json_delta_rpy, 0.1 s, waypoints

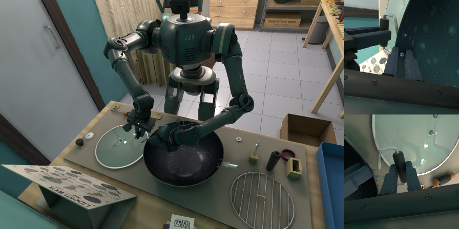R 529 -48 111, 0 -32 -95, 1 -95 32, 17. L 545 20 96, 4 -87 -49, 8 49 -87, 14. Base. Camera 951 367 748, -63 -35 -69, -39 91 -10

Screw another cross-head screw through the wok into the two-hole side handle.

{"right": {"position": {"x": 0.5, "y": 1.6, "z": -0.1}, "rotation": {"roll": 0.2, "pitch": 0.4, "yaw": -0.5}, "grip": 0.00}, "left": {"position": {"x": -0.3, "y": -1.4, "z": 1.3}, "rotation": {"roll": -1.2, "pitch": 18.8, "yaw": 7.6}}, "base": {"forward": 0.1, "left": -0.6, "turn_left": 0.0}}
